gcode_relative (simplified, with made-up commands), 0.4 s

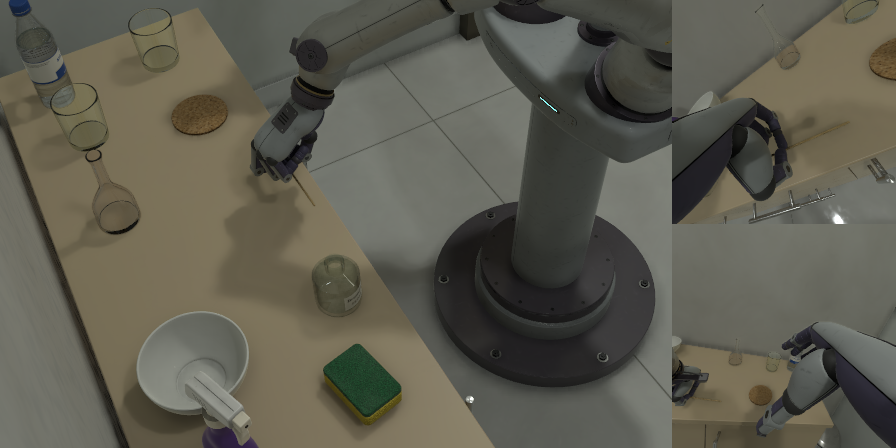R 464 -185 1104, 47 29 -84, 87 -30 38, 106, tips 16 -12 136, 28 115 137, 6 116 138, -18 116 134. L 621 49 834, -9 -1 -100, -99 -14 9, 0, tips 17 -42 113, 23 -55 114, 5 -32 78, -11 -28 70. Camera 906 966 1855, -23 -59 -77, -89 44 -7

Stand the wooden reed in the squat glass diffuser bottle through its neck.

T2 G91 G1 X2.7 Y9.4 Z36.2 A8.2 B-3.1 C-4.3 S0.0
